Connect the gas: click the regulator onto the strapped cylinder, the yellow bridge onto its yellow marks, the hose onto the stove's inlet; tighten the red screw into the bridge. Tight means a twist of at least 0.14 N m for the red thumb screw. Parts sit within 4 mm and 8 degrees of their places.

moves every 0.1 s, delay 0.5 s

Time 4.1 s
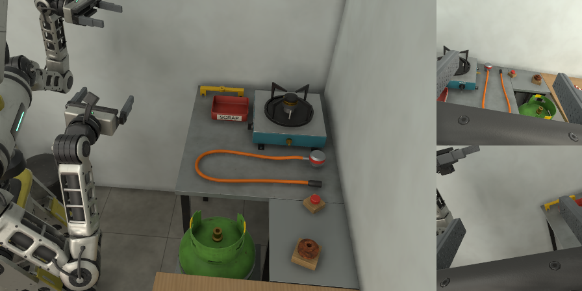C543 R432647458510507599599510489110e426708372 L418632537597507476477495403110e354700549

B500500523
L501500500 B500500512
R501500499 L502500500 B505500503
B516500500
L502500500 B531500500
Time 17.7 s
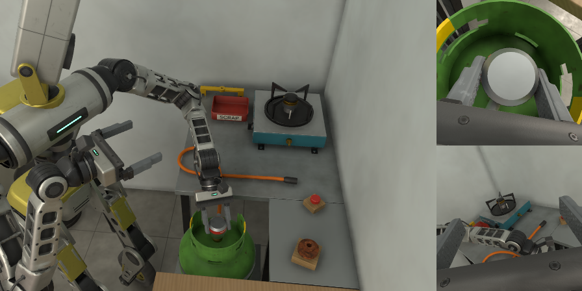C543 R462647413576507565564510424110e399708355 L504750424515577437403500477055e475700527

L500513502
L500507502
L500503501
L500502501
hold
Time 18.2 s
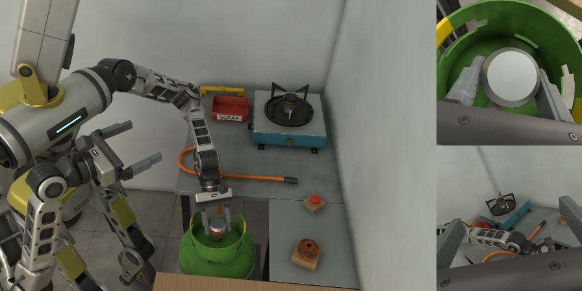C543 R462647413576507565564510424110e398708355 L504751424515575435403500477056e474701528

L501501501
hold
hold
L500499501
L500497500
hold
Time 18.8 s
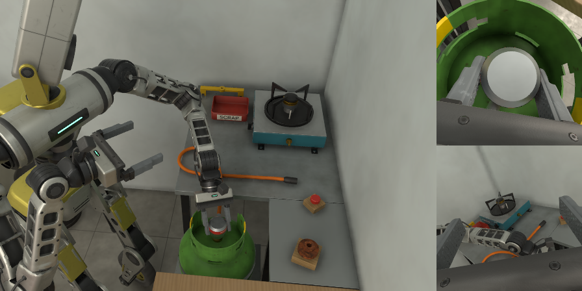C543 R463647413576507565564510424110e399708355 L504751424515577437403500477055e475701527

hold
L500497500501500500521
hold
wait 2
L499499501
L499489504
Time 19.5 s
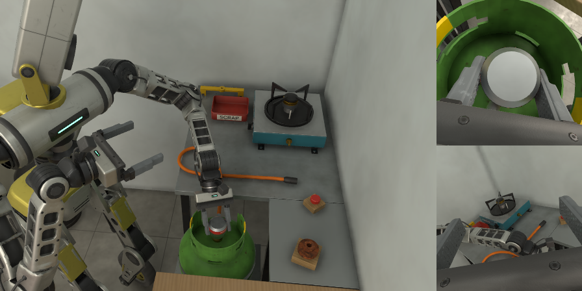C543 R463647413576507565564511424110e399708355 L504751424515577438403500477056e475701527

L499477509500499500478
L500471517500498500500
L503471526500497500500
L510478539500494500500
L514492548500492500500
L517498552500491500500
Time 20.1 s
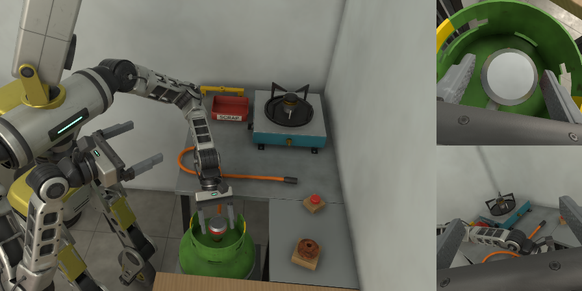C543 R463647413576507565564510424110e399708355 L503749425515578439403500477076e476699528

L518498553501491500500
L517497553501490500500
L515497553500490500500e502426501
L513498553500490501500e496440499
L512497555500490500500
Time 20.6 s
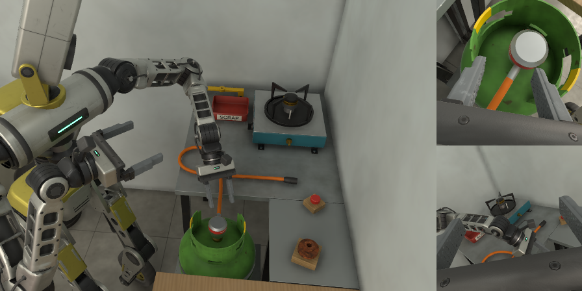C543 R463647413576507565564510424110e399708355 L507737442520578440405500468054e475681543

L509497556501490500500
L508497556501489501500
L506498555501489501500
L504498556501489500500
L503498556501489500500
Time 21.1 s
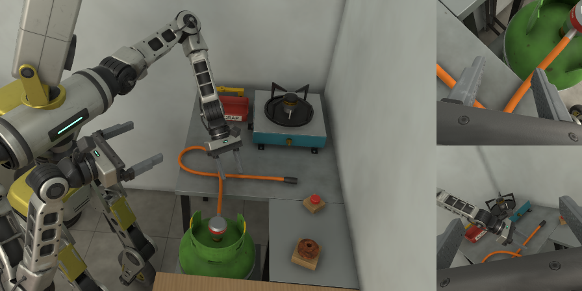C543 R463647413576507565564511424110e399708355 L515735471530578446413500451054e474644548

L503498556500489500500e488487501
L502498556500489500500e491490500
L501497555501489501500e494491499
L500498555501488501500e496493499
L500498556501488500500e498496499
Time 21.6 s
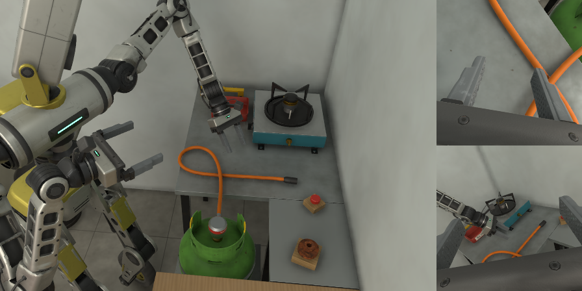C543 R463647413576507565564511424110e399708355 L519734502540579454424500434054e465630550

L499497556501488500500e500498499
L499497556500488501500e501501500
L497497556500489501500
L495498555500489500500
L492498555501488500500
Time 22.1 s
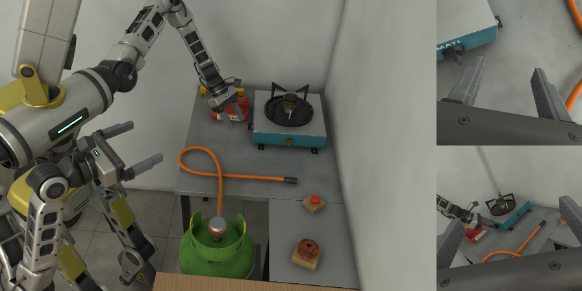C543 R463647413576507565564510424110e399708355 L520732532549579464440500420054e460624550

L489497555501487501500
L486497554500487501500
L483497553500488500500
L481497551501488500500
L481497548501489500500
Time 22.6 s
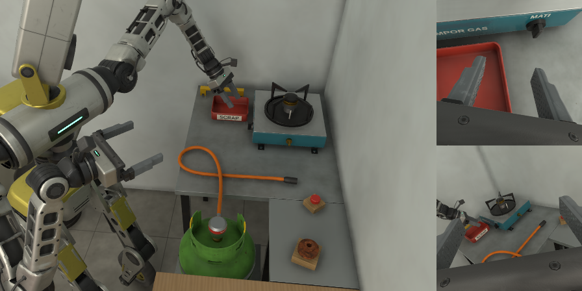C543 R463647413576507565564510424110e399708355 L518731563555580475459499409054e461625550

L485498538500491500500
L489499527500493501500e498511504
L494500514e497505503
L498500504501499500500e499501501
hold
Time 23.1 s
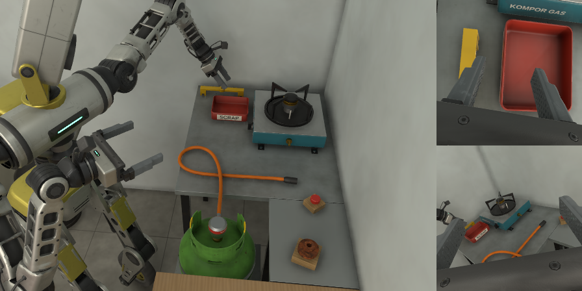C543 R463647413576507565564510424110e399708355 L510729593558581489482500402054e463632552

hold
L505508500
L511518499
L515527498
L517530498
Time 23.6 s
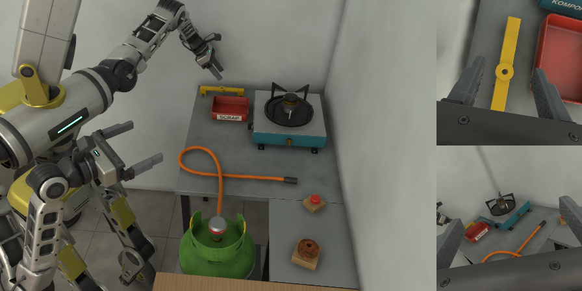C543 R463647413576507565564510424110e399708355 L505728605559581495491500400054e463637554

L515528498
L511523499
L507518499
L505515500
L503508500
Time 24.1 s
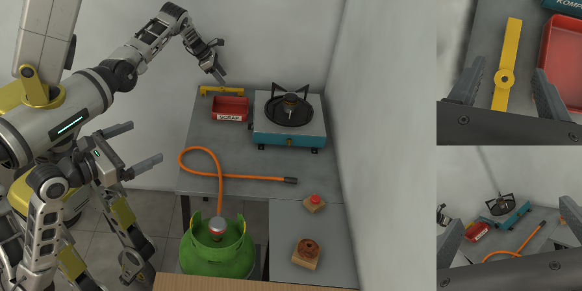C543 R463647413576507565564510424110e399708355 L509735605558581495491500400054e465644554

hold
hold
L500500500500500500460
L500501500500500500460
L499500500500500500460
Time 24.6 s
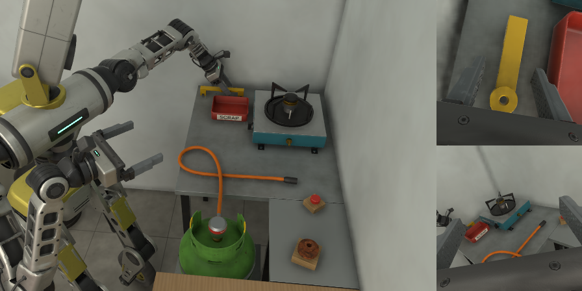C543 R463647413576507565564510424110e399708355 L515747604558581495491500400054e469657553

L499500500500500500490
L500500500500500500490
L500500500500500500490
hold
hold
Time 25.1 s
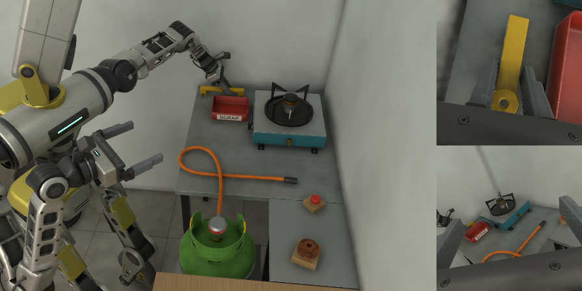C543 R463647413576507565564510424110e399708355 L515748604559581495492500400021e469657553

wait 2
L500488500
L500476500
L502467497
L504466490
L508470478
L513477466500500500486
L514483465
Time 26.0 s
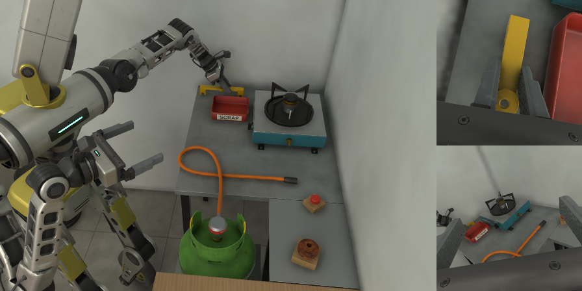C543 R463647413576507565564510424110e399708355 L515745604559581495492500400021e469655553

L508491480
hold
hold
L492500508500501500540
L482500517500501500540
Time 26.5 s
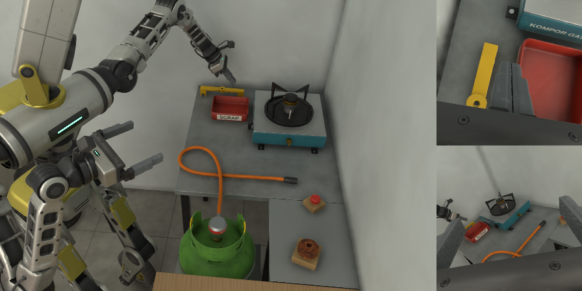C543 R463647413576507565564510424110e399708355 L519729593559581496492501400000e463634553

L474501525500501500540
L471502528499502500523
L475502524499502500500
L481501518
L490500510
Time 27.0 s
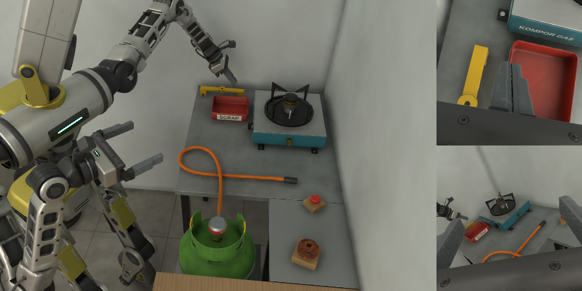C543 R463647413576507565564511424110e399708355 L518728592559581495491501400016e462630552

hold
hold
L500501500
L500502500
L505509499500501500500
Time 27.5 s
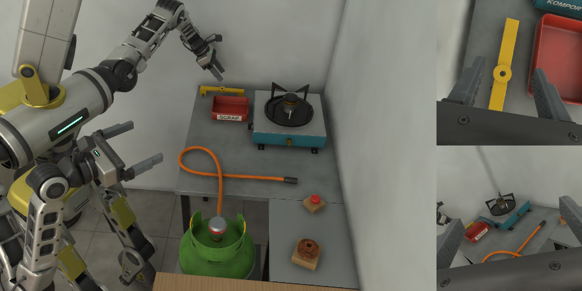C543 R463647413576507565564510424110e399708355 L505729604558581493489500401054e462637554

L510517499
L515525498500500500500
L517529498
L515528498
L511523498
L507518499
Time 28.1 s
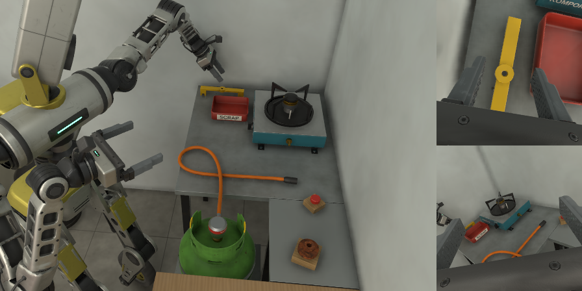C543 R463647413576507565564510424110e399708355 L507731604558581493488500401054e463639554

L505514500
L502509500
hold
hold
L500499501500500500460
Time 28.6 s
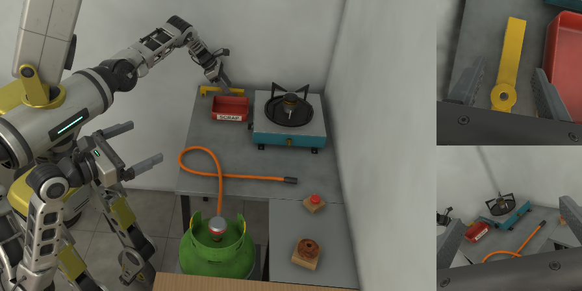C543 R463647413576507565564510424110e399708355 L514745603558581493488500401054e468653553

L500500500500500500460
L500500500500500500460
L500500500500500500479
hold
hold
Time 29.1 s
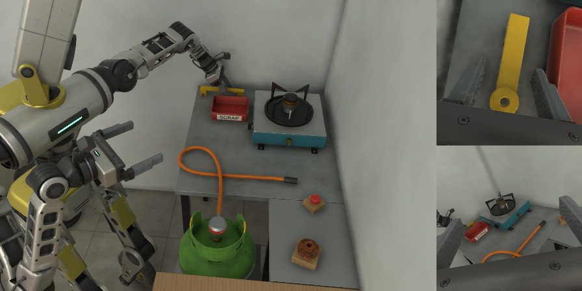C543 R463647413576507565564510424110e399708355 L515748603558581493488500401054e469658553

L500488500
L500475500
L499467496e492462502
L499467487
L500474472500500500500
L500483459
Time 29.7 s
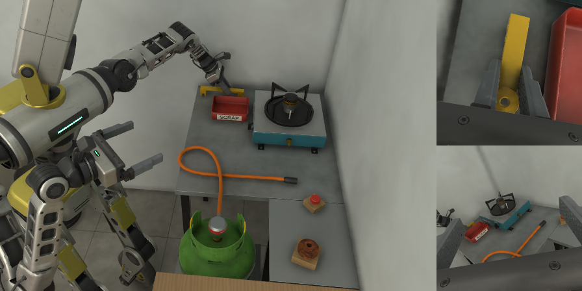C543 R463647413576507565564510424110e399708355 L515748603558581493488500401021e469658553

L499488450
L499490447
L499491446
L498492446e476480499
L498493449499500500500e470489505
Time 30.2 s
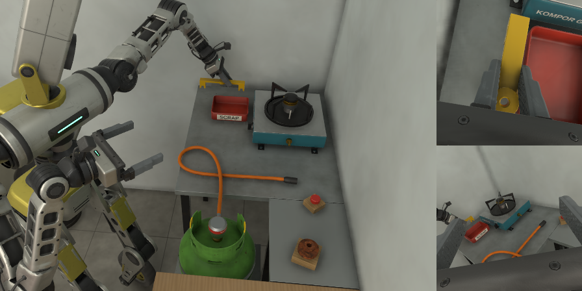C543 R463647413576507565564510424110e399708355 L515733595559581494489500401021e464638553

L499494453499499500500e463501512
L498496462
L498499473
L499500480e469527514
L500500482e485518507
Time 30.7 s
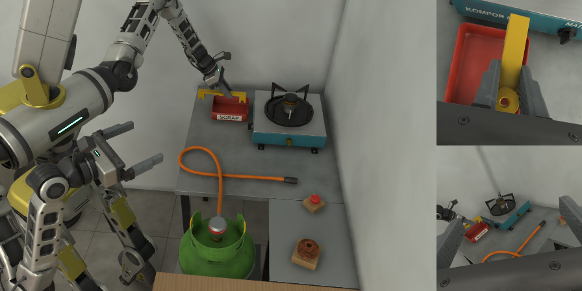C543 R463647413576507565564510424110e399708355 L514728566559581494489501401021e454621551

L500499482e489514505
L500498482e491514504
L499498476e491518504
L499498461e494526505
L499497449e499530506
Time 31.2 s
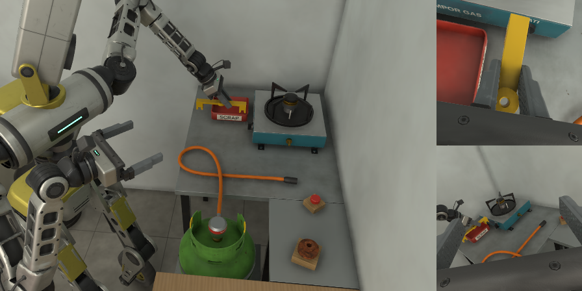C543 R463647413576507565564510424110e399708355 L514726550559581494490500401021e432630560

L499497446500500501500e510529505
L500498446e522527503
L499499446e531523501
L499498446e542516497
L499498446e552512492
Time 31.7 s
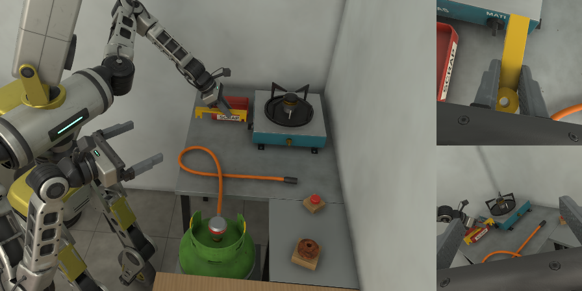C543 R463647413576507565564510424110e399708355 L514725534559581494490500401021e426640562

L499499446e557512485
L499499446
L499499446499499500500
L498500445
L498502445500500500500
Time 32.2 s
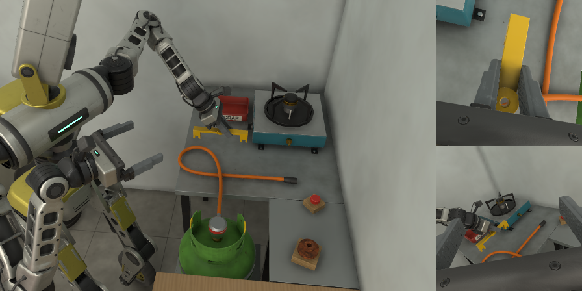C543 R463647413576507565564510424110e399708355 L513724504558581494490500401021e440653563

L499503446e557499444
L499503446e548499440
L499504445e539502437
L498506445e530506437
L498506446e522506439
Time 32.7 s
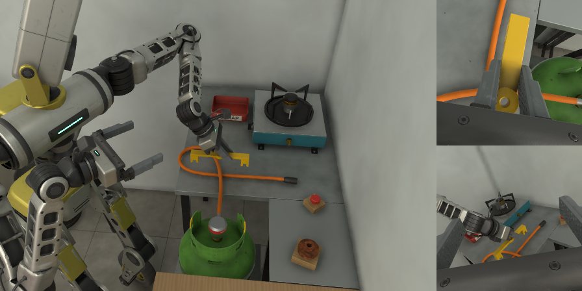C543 R463647413576507565564510424110e399708355 L513724474559581494491500400021e474658549

L498507448e515506442
L498509452499500500500e509508448
L498512463
L499517481
L500517495
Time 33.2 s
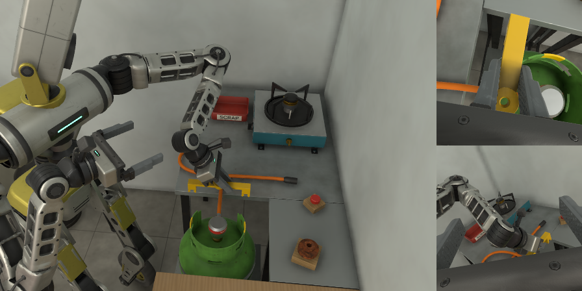C543 R463647413576507565564510424110e398708355 L512727445559581495491500400021e499659516

hold
hold
L500499500
hold
L500503500501499500500
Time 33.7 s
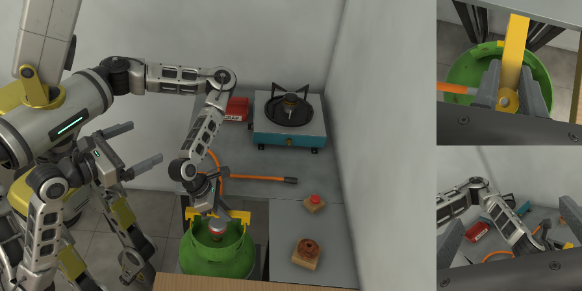C543 R463647413576507565564511424110e399708355 L512734426559581495491500400021e504664492

L500509500
L500513500
L500513501
L500512501
L499512500
L499513500
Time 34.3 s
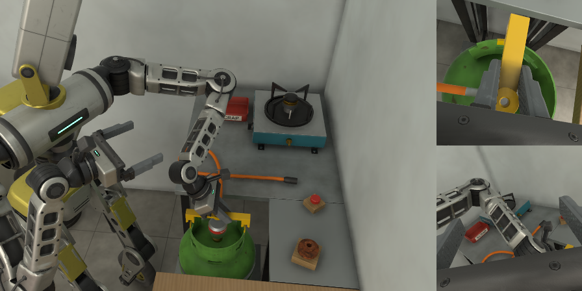C543 R463647413576507565564510424110e399708355 L512736426559581495492500400021e503665492

L500516501
L500521501501500501500e499506495
L500525501
L500528501
hold
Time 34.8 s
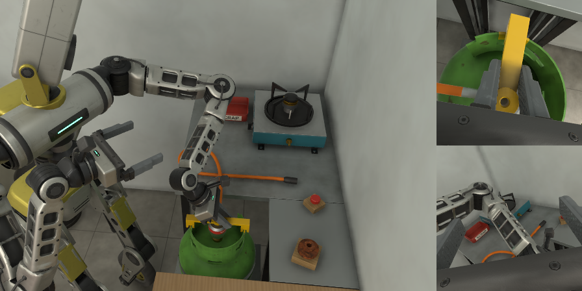C543 R463647413576507565564510424110e399708355 L512742426559581495492500400021e503669491

L503502499500500501500
hold
hold
hold
hold
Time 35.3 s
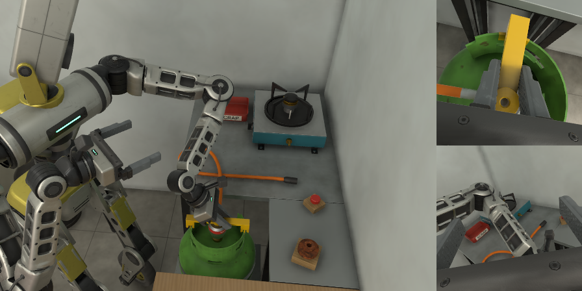C543 R462647414576507565564510424110e398708355 L512742426562578495493500400022e503669489

L502502499
L501501499
L501501500
L501500500
R500501500 L501499500
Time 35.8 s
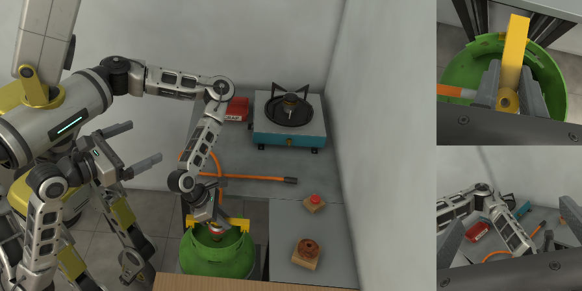C543 R462647413576507565564510424110e399708355 L512742426562579496492500400021e503669489

L501498500
L501497500
hold
R500500500
hold
L501498500500500500529
hold
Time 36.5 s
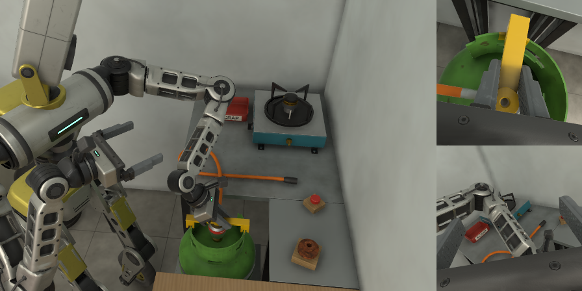C543 R463647413576507565564511424110e399708355 L512742426562579496492500400021e503669489

hold
hold
L499498500
L496488501
L494478502
L496472507500500501497
